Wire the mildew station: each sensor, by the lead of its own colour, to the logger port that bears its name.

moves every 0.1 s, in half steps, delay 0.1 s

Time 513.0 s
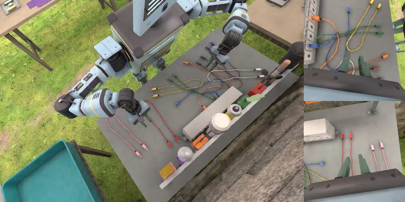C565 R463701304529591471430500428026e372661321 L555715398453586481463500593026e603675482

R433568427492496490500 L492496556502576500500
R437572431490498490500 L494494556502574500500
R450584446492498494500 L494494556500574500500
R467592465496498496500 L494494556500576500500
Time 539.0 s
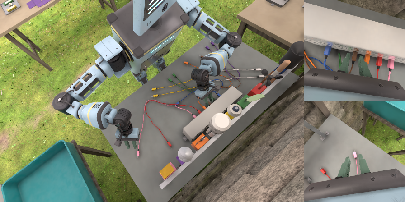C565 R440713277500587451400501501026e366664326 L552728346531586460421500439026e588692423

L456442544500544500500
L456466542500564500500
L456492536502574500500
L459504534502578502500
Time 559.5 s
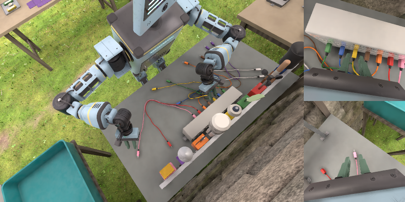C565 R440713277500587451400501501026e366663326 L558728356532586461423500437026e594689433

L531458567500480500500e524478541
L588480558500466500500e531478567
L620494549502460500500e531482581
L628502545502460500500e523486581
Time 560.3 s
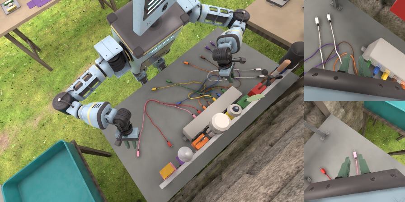C565 R440713277500587451400501501026e366663326 L596721378546587480460500408026e603682460

L626504541500460498500e504488538
L624508541500462500500e503490530
L619524537500466500500
L605540530500472498500
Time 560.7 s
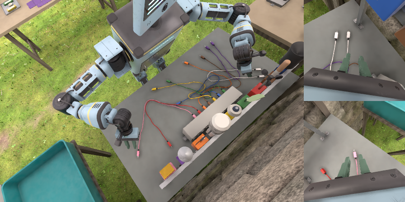C565 R440713277500587451400501501026e366663326 L623723386549587494488500401026e603681467

L575550519500484498500
L544546506
L516528501500500500500
L504510498
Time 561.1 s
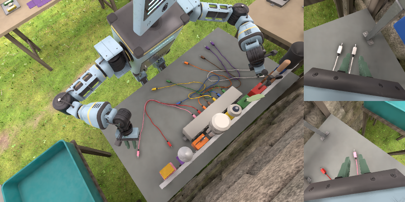C565 R440713277500587451400501501026e366663326 L637732390550587499499500400026e603683467

hold
hold
hold
L512522500500512500503
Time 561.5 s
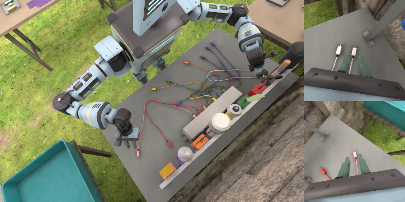C565 R440713277500587451400501501026e366663326 L638733390550587499499500400026e603684467

L526542501500524500500
L528546501500518500500
L522534499500508500500
L510520496
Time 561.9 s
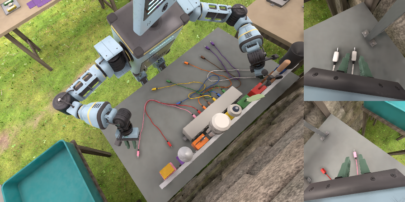C565 R440713277500587451400501501026e366663326 L643741390549587494487500401029e602686469

L504506498
L500500500
L500500502500500500471
hold
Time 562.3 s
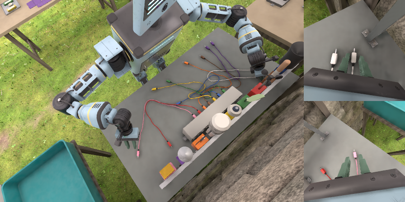C565 R440713277500587451400501501026e366663326 L644742389549587494487500401029e602686468

hold
hold
hold
hold
L488470500
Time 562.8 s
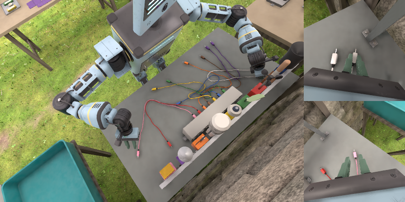C565 R440713277500587451400501501026e366663326 L644742389549587494487500401013e602686468

L474440501e505474514
L458420498500502500500e508466510
L444418492500504500500e506472502
L425426475500508500500e505480486
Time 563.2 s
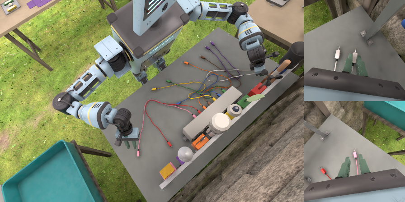C565 R440713277500587451400501501026e366663326 L638731389550586493486500401013e603682470

L410438458500514502500e503488468
L398452446500516502500e502494452
L392458442500518500500e500498440
L390462441500520500500e497498432
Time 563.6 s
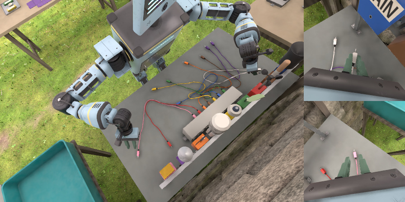C565 R440713277500587451400500501026e366663326 L617716380549587487476499403013e604679461

L390462441500520500500e493496424
L390464439500520500500e489486417
L390468439500520500500e487460415
L390470439500518502500e483440415
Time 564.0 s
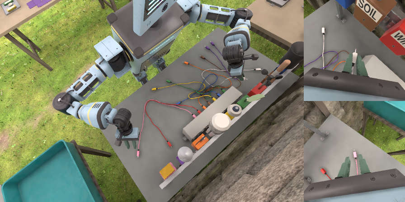C565 R440713277500587451400500501026e366664326 L596709370547586481463500407013e602678448

L388476441500518502500e476438413
L386480441500520500500e468442413
L386484439500520500500e460454412
L386488439500520502500e452456414
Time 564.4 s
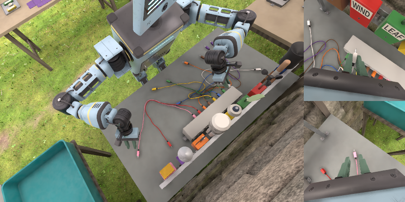C565 R440713277500587451400500501026e366663326 L571704357544586475450500413013e597665429

L386494439500520502500e443468416
L386496439500522500500e433484415
L384502439500522500500e431498421
L386506439498520500500e427502427
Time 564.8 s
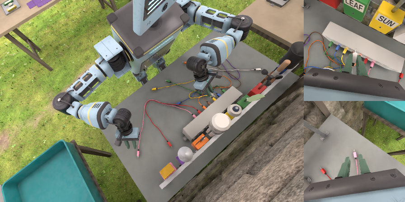C565 R440713277500587451400501501026e366663326 L547702344539587469437500422013e584658411

L386506439498520500500e419504431
L388510439500520500500e416504439
L398524444500518500500e418512447
L434556457498514500500e443530466
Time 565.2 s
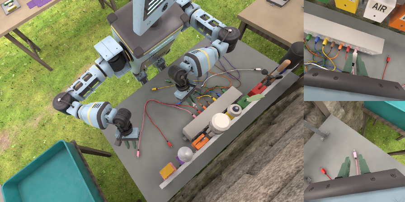C565 R440713277500587451400501501026e366663326 L519704330534587463425501433013e562659393

L473588473498508502500e475546485
L501602482e492564498
L508602488e496568502
L510584490
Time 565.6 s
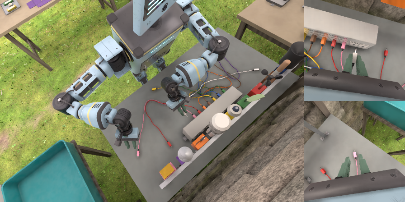C565 R440713277500587451400501501026e366663326 L513723324531587461422500437013e558671391

L508560490
L506530494
hold
hold
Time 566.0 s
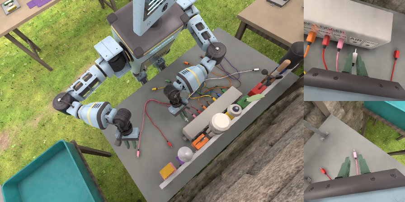C565 R440713277500587451400501501026e366664326 L515734322531586461422500437013e558676391

hold
hold
L512498498
L522498495
L520498491
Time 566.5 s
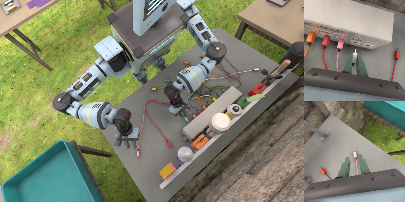C565 R440713277500587451400501501026e366664326 L516734322531586461422500437013e559676392

L512500489
L508502488
L508502488
L508502488
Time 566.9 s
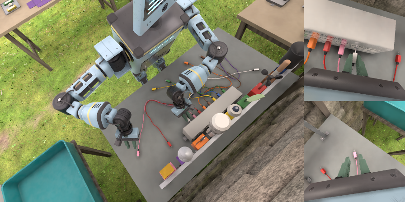C565 R440713277500587451400501501026e366664326 L519734320531587461422499437013e559676392

L510500488
hold
hold
hold
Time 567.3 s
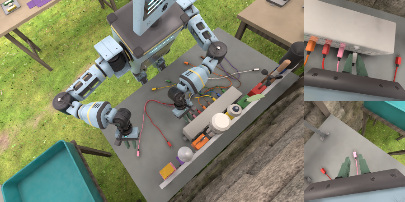C565 R440713277500587451400501501026e366664326 L520734318531587461422499437013e559676392

hold
L513504485
L521506475
L521506477498500498500
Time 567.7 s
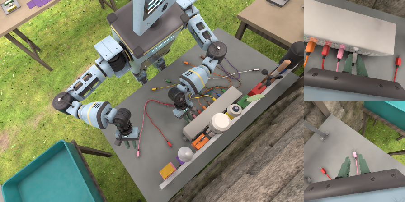C565 R440712278500587451400501501026e366664326 L521734317531587462422500437013e558676392

L517506481
hold
hold
L506502492
L500498500e502492500
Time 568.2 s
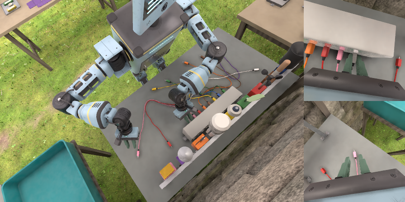C565 R440712277500587451400501501026e366664326 L521734317531587462422500437013e558676392

L498498502
hold
hold
hold
